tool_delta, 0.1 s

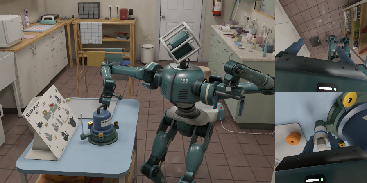R -209 830 1612, -17 99 -1, 4 0 -100, 45. L 423 605 1215, 0 100 0, -80 0 59, 110. Base. Camera 924, 0 39 92, 100 0 0

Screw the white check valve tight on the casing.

R499501500506500528515 L500500500
